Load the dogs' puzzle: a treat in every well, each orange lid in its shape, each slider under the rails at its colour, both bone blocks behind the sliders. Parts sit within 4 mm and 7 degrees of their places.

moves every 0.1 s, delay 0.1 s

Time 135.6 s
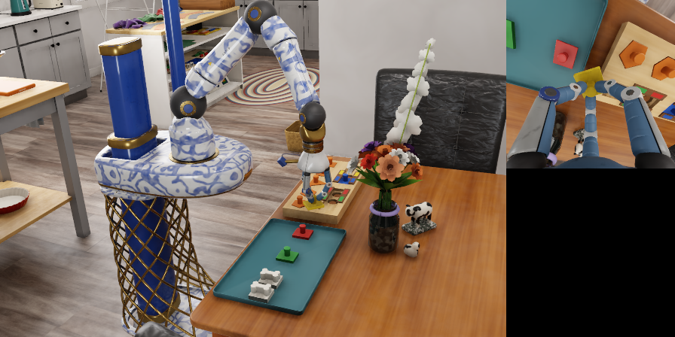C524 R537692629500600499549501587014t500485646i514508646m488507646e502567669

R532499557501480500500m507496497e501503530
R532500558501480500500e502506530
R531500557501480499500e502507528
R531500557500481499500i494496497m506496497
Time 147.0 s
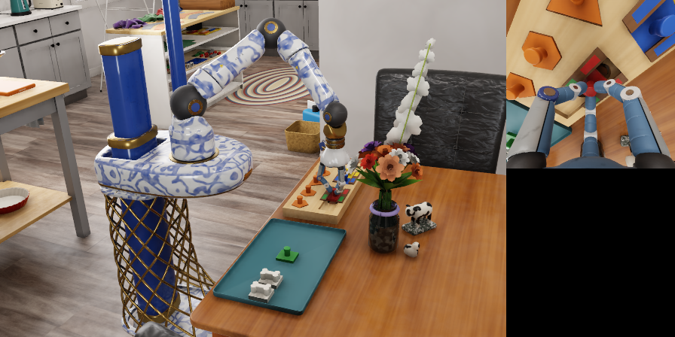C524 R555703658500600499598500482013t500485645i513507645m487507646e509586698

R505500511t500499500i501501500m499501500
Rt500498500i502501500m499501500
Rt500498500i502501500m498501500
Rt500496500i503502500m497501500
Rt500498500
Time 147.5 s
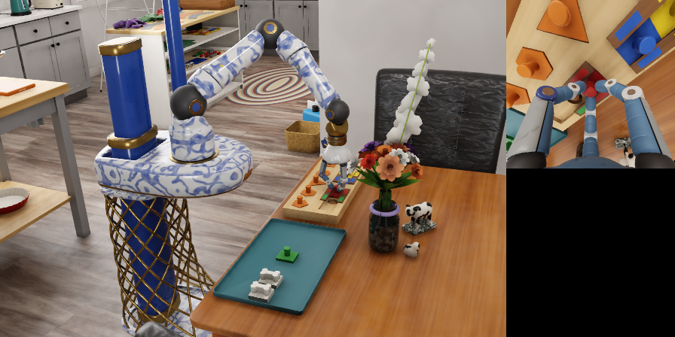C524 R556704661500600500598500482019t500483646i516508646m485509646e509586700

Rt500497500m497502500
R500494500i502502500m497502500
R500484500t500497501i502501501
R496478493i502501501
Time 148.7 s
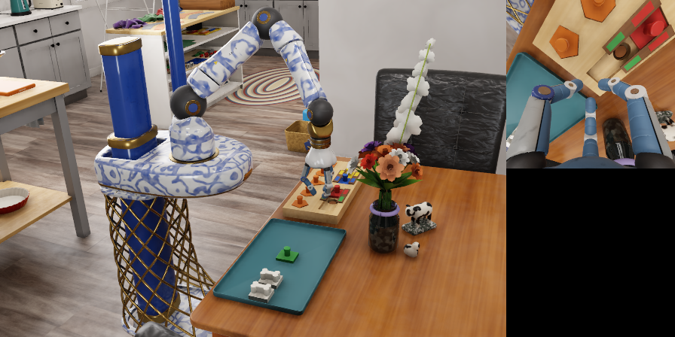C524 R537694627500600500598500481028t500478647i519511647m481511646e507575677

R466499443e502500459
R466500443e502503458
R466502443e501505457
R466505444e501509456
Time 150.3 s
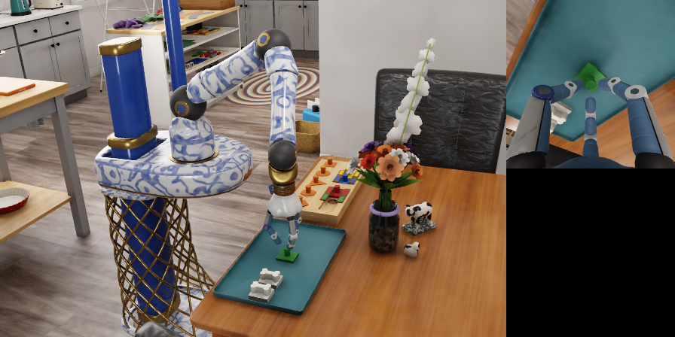C524 R510705580500600500598500480026t500479647i518510647m481511646e510585638

R500509500t500505500i495497500m504498500e504507498
R500503500t500501500i499499500m501500500
Rt500505498i493496497m506496497
Rt500509495i488493493m511493494
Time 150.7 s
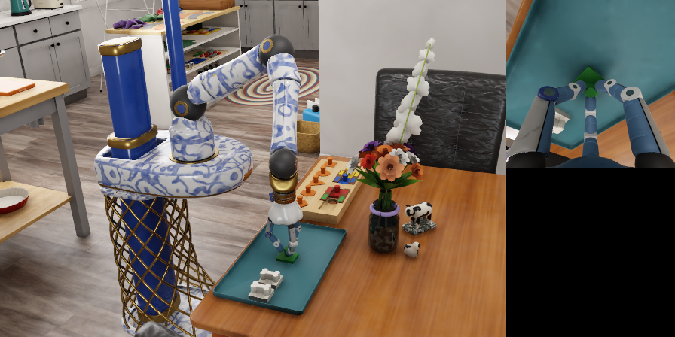C524 R510709580500600500598500480017t500484647i514508647m485509646e511587637

R500498501500499500500t500506497i492495495m508495496
R501491502500498500500t500506497i492496496
R503482505500495500500t500507498i491495496m509495496
R510476516500486500500t500508497i490494495m510495495
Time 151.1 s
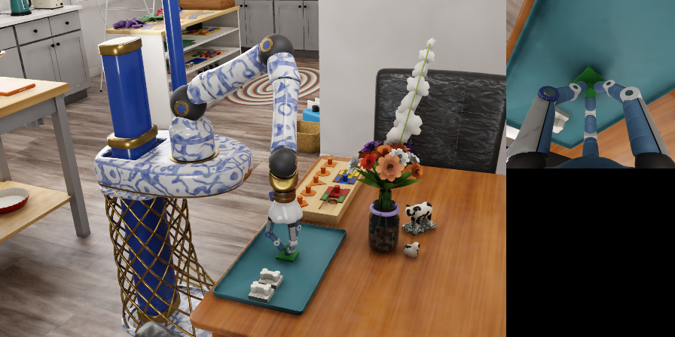C524 R510707581500600500598500481014t500485646i512507646m486508645e511586638

R518475528500477500500m511494495
R525480538500471500500t500508496e494479532
R528487542500467500500e496483533
R529493545500465500500
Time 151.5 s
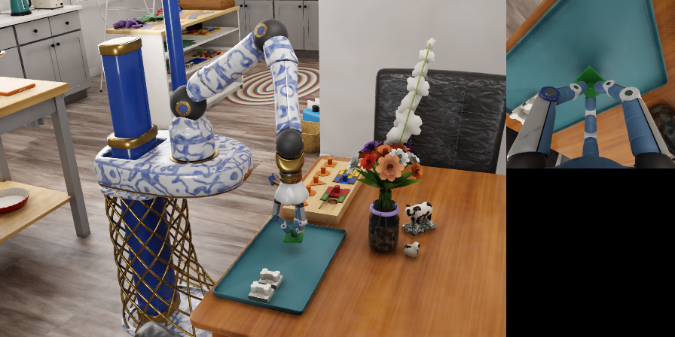C524 R518697593500600500599500516013t500486646i512507646m487508646e507575651

R529496546500463500500
R529498545500462500500t500507497i491495495m509495495
R530500546501462500500e498494523
R530501545501464500500t500506497i492495496
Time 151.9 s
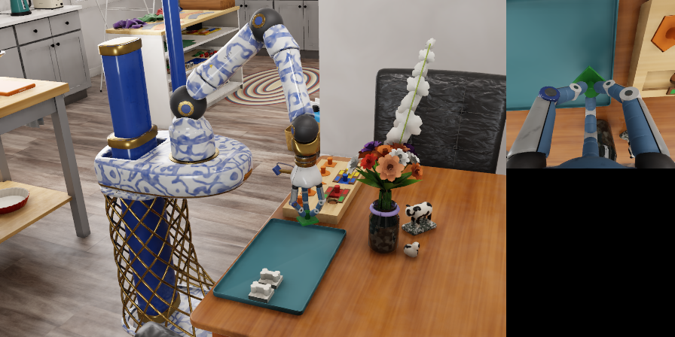C524 R528696610500600499581500559013t500486646i512507646m487508646e505572659

R529501545501465500500m508496496
R528502542500468499500
R526503539500471499500i492496496
R519506530500479500500e504505514
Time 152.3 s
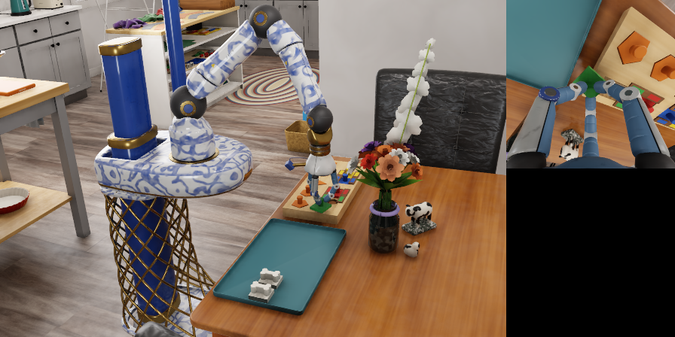C524 R541697631500600500537500593013t500486646i513507646m487508646e505571669

R513507521501486500500e505506510
R506505510501493500500
hold
R500499499500500499500
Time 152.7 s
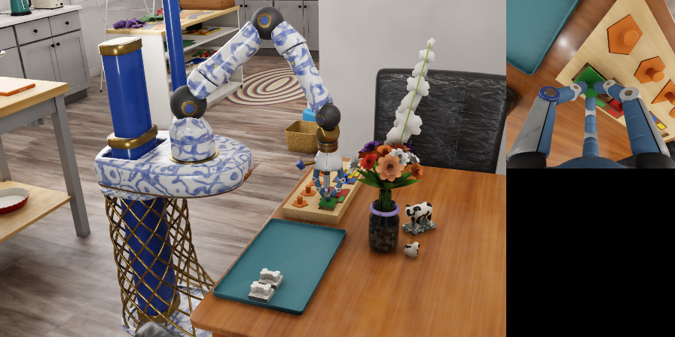C524 R546699638499600500520500598014t500486646i512507646m487508646e507573672

hold
hold
R499502500500500500500
R499505500500499500500
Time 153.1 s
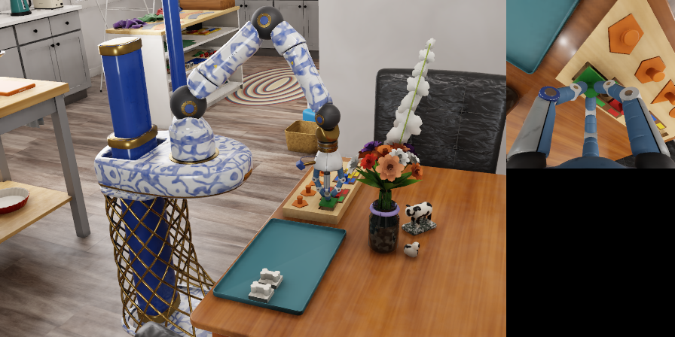C524 R546699638500600500520500598014t500486646i512507646m487508646e506573671

R499507499
R500508499
R500508500
R500508500
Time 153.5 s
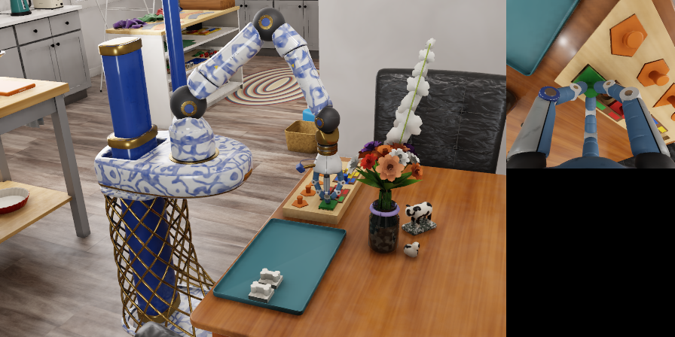C524 R546702638500600500519500598014t500486646i512507646m487508646e508575670

R500505500
hold
hold
R502500505
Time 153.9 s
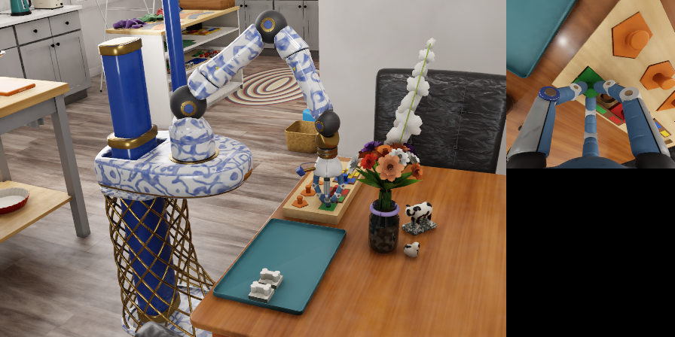C524 R546704638500600500519500598014t500486646i512507646m487508646e509575670

R505500512
R509499520
R512499524t500505498i494496497m507496497
R510500522t500502499i498499499m502499499
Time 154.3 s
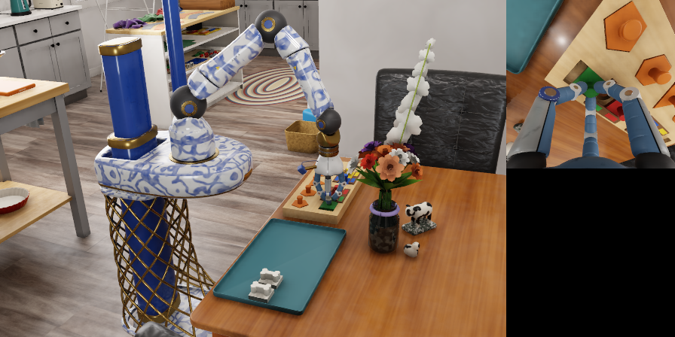C524 R548704644500600500519500598014t500486646i512507646m487508646e509576674

R507500516t500499500i501500500m499500500
R504500509t500499500i501501500m499501500
Rt500498500i502501500m498501500
Rt500498500i502501500
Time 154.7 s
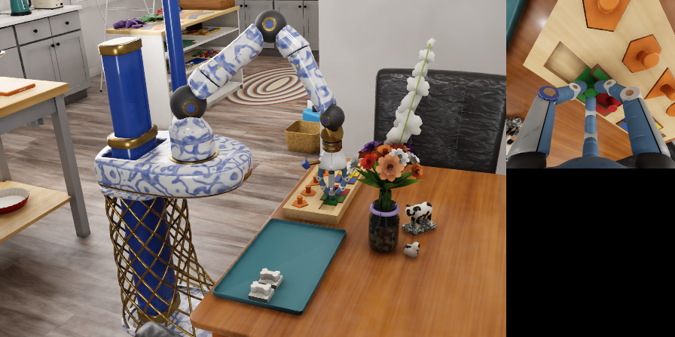C524 R551704650500600500519500598017t500484646i514508646m485509646e509576677

Rt500495500i505503500m496502500
Rt500495500
hold
Rt500498500
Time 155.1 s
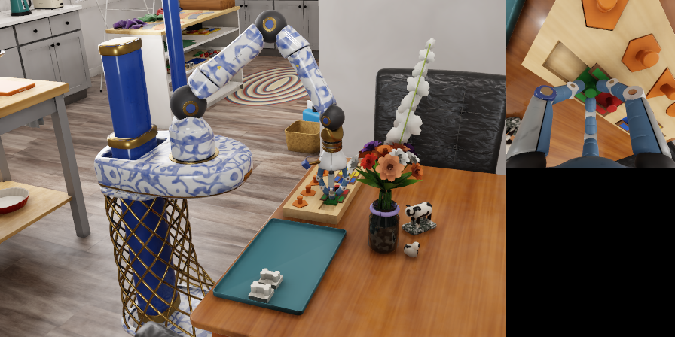C524 R551704650500600500519500598026t500479646i518510646m482510646e509576677

R500494500
R500483500500501500500e492492507
R495476492500504500500t500498500i502501500m498501500
R488475478500507500500
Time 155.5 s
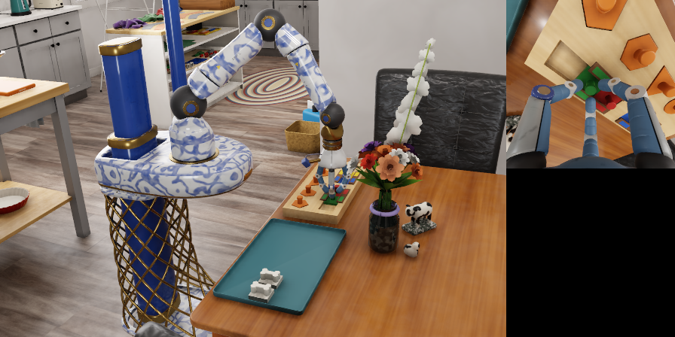C524 R551700650500600500520500598028t500478646i519511646m481511646e506573678

R480481461500509501500
R473489449500511501500
R469495442500512500500e496494470
R467498439500513500500e498498468
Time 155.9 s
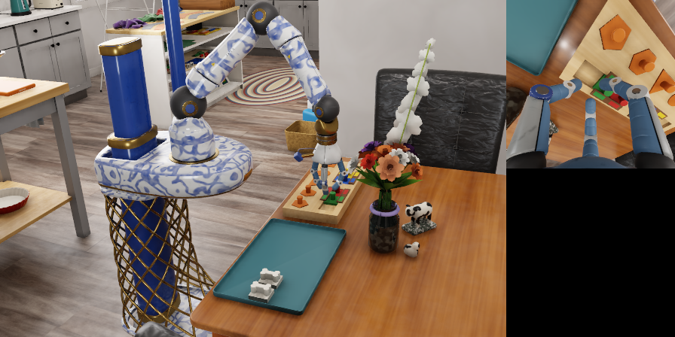C524 R542693633500600500534500594032t500476646i521512646m479512646e503569668

R466500439500513500500e499501466
R467500439499514501500
R467500439499514501500
R467500439499514500500
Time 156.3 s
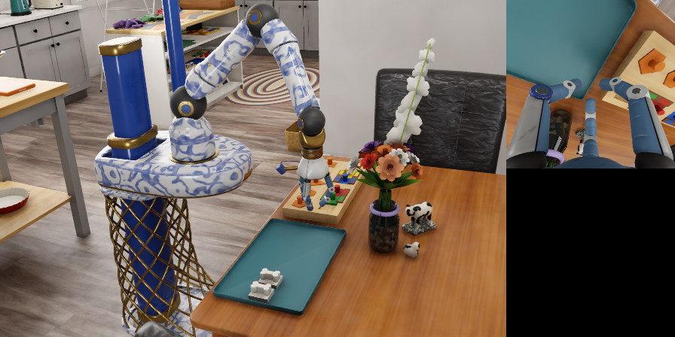C524 R529692607500600500551500586032t500476646i521512646m479512646e503570653

R467500439500514500500e498510463
R467500440500514500500e498513464
R467501440499513500500e497515463
R467502440499513500500e495517461
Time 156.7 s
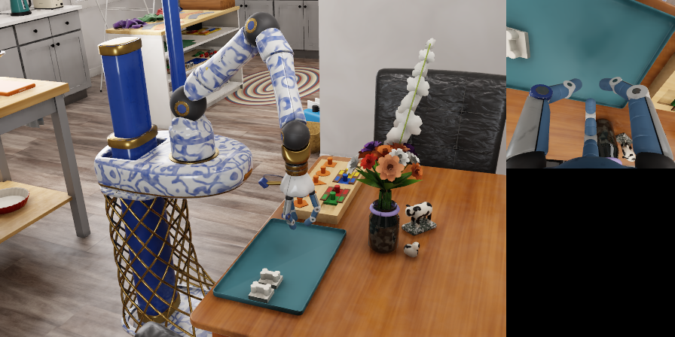C524 R517693585500600501565499576032t500476646i521512646m479512646e502573641

R468506440499512500500e494522459
R470512443499511500500e492526458
R475517454499509500500e493526464
R484520471499506500500e496523474
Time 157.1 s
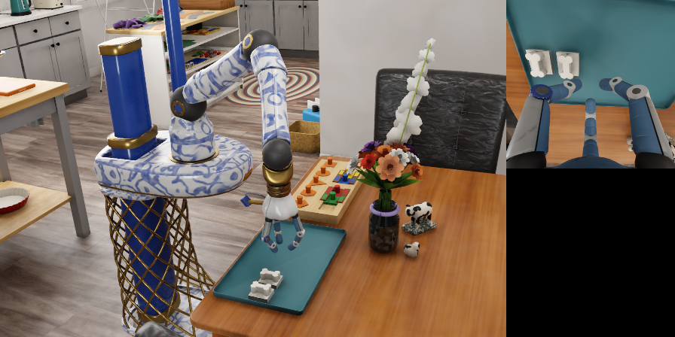C524 R503696557500600500579500562032t500476646i521512646m479512646e499585620

R493517486499504500500e499515486
R498508496e500506495
Re500501499
hold
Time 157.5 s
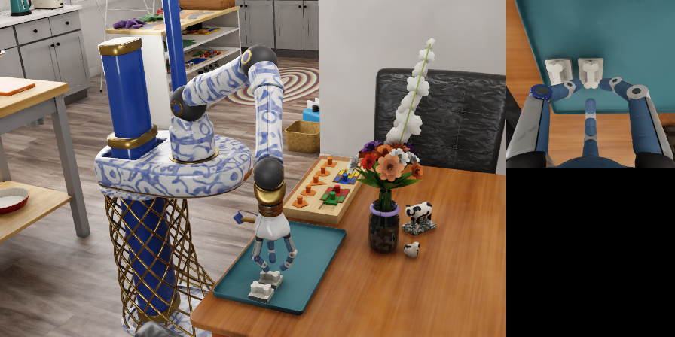C524 R500702551500600500582500558032t500476646i521512646m479512646e499589616

hold
hold
R500510500500499500500
R500519500t500502500i498499500m502499500
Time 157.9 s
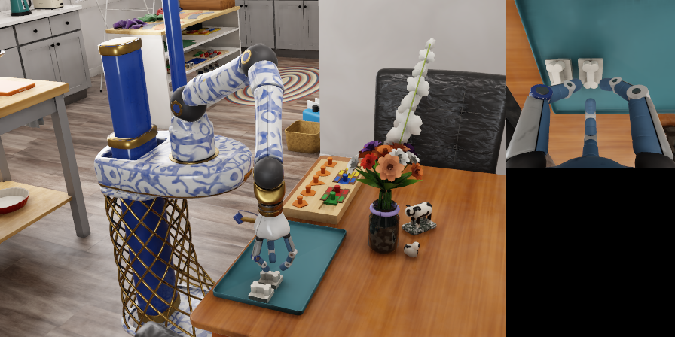C524 R500702551500600500581500558032t500476646i521512646m479512646e499589616

R500521500t500504500i496498500m504498500
R500516500
R500509500t500504500i496498500m504498500
Rt500504500i496498500m504498500
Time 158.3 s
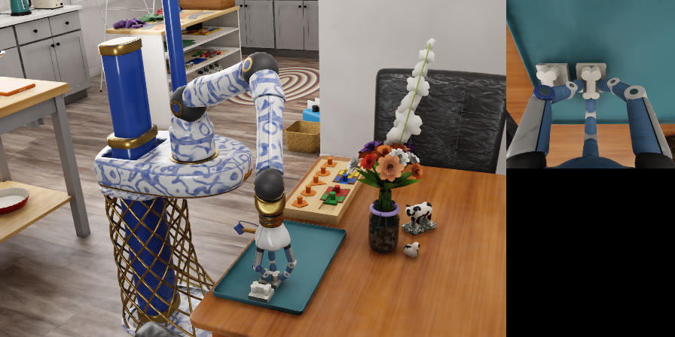C524 R500710551500600500581500559025t500480646i518510646m482510646e499593614

Rt500504500i496498500m504498500
Rt500502500i497498499m503498499
Rt500508496i489493494m511494494
Rt500512493i484490490m516491490
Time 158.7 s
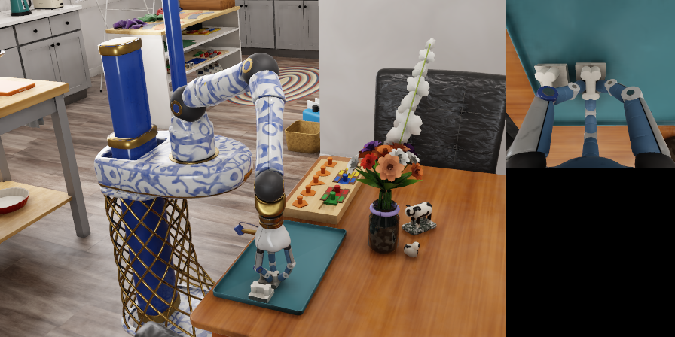C524 R500710551500600500581500559017t500484646i514508646m486508646e499594613

R500491501500499500500t500512494i485491491m515491491
R501480502500498500500t500512494i483491490m516491491e500488508
R505465510500495500500t500514493i482490489m518489489e500476518
R510454519500492500500i481490489e499466528
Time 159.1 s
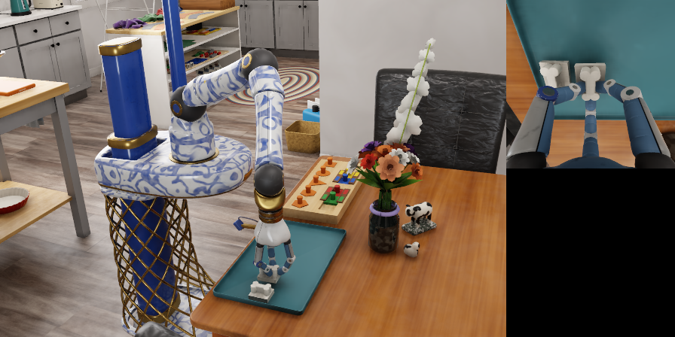C524 R500704552500600500580500560014t500485645i513507645m487508645e499591615

R517455533500489500500e500463536
R523464545501488500500i482491489e501465542
R528477554501487500500e502471543
R530487557501486500500m517490490
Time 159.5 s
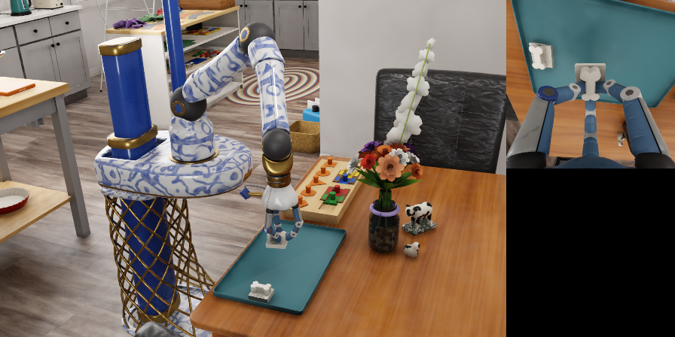C524 R509687570501600499568500574014t500485645i513507645m487507645e499573634

R531494559501485501500
R531498560500485501500
R531500559500484500500e501488537
R531500558501484500500t500513494i483491490e501491535
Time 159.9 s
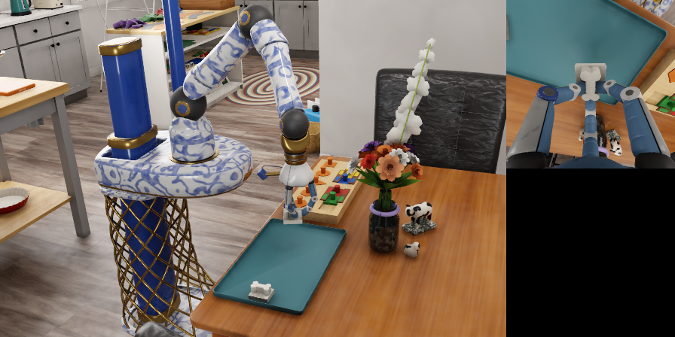C524 R521686595500600499550501587014t500485645i513507645m487507645e498566650

R531499559501484500500e500493533
R531499559501483500500e499494532
R530500559501482500500
R530500559501483500500t500512494i484492491m516491491
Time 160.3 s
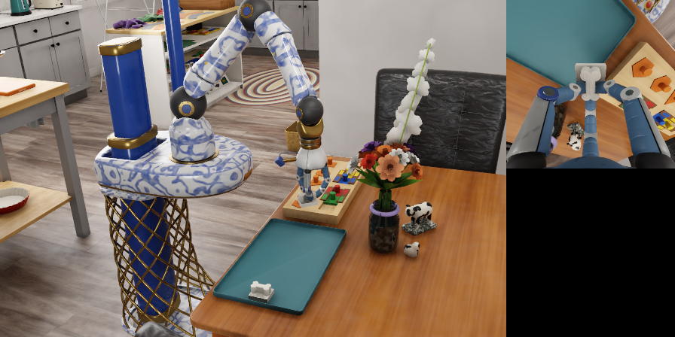C524 R534686620500600500527500596014t500485645i513507645m487507645e498564663

R530500558500483500500
R531499559500483500500e502503529
R531500559501482500500t500511494i485492491m515491491e504505529
R530500558501483500500e504506527
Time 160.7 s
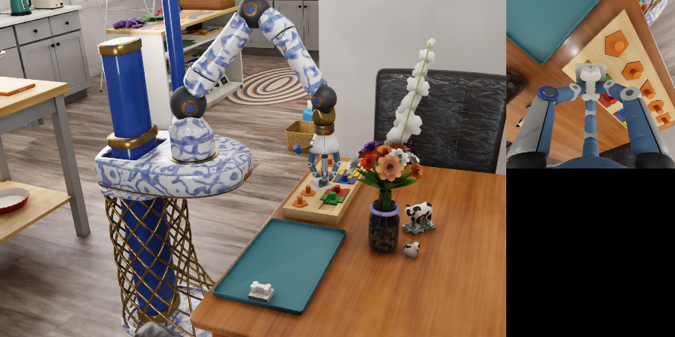C524 R546686644500600499503501600014t500485645i513507645m487508645e498565676

R531500558501483500500m515491492e504508525
R530500558500483499500e505510524
R530500559500484499500e506512524
R531499559501484499500e507514523
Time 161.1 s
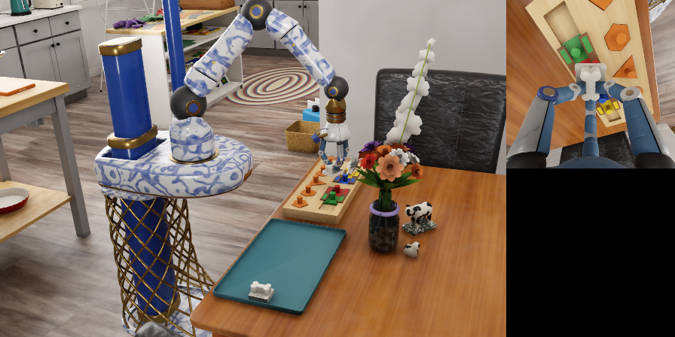C524 R559686669500600499478501598014t500485645i513507645m487507646e500569687

R531499558501485500500e509517522
R531500558501485500500e510520522
R530501557501486499500
R528503554501487499500
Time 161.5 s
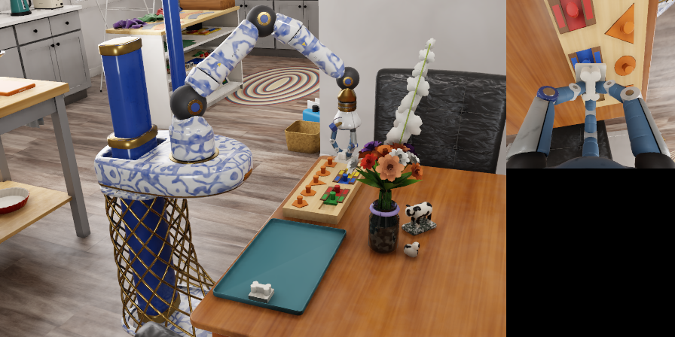C524 R571686694500600500458500591014t500485645i513507645m487507646e504577696

R523515544500488499500
R517531532500489500500
R510536517501491500500
R504530506501494499500
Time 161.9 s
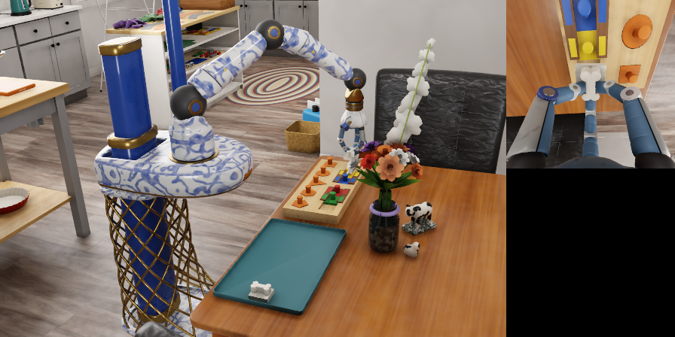C524 R578696709499600499444500583014t500485645i513507645m487507646e510590701

R501518500501497499500
Rt500511495i486493492
R500501499
hold
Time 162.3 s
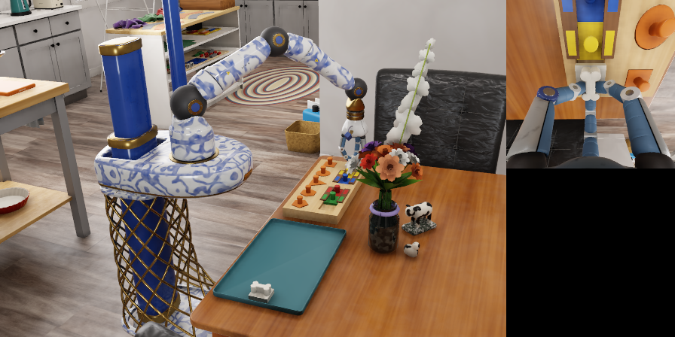C524 R579701709499600500442500581014t500485645i513507645m487507646e512593701

R499500499500500499500
Re498500504
R500499500
hold
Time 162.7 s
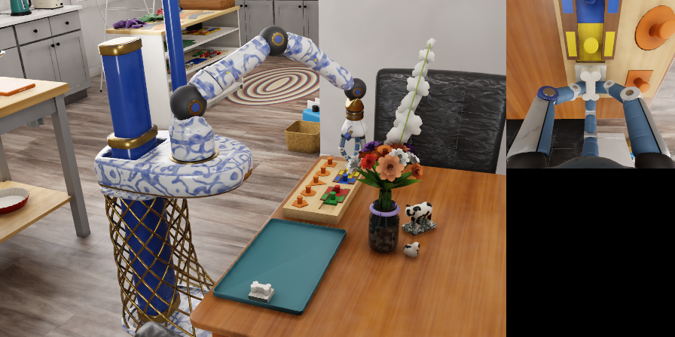C524 R578701709500600500442500581014t500485645i513507645m487507646e511592702

R500500500t500510495m514492492
R500503500
R500506500500499500500i487493493
R500507500
